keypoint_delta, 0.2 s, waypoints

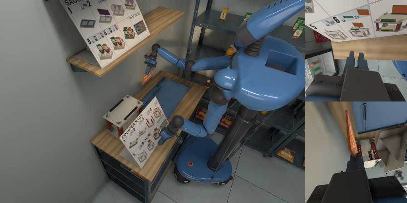R -28 915 1200, -33 79 -52, 84 -1 -54, 3. L 78 1027 591, -41 90 -13, 71 40 58, 12. Base. Camera 1984, 2 73 69, 100 -2 0

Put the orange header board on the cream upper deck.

R471467459505499495497500501 L500500499501500502501500502 B500499500
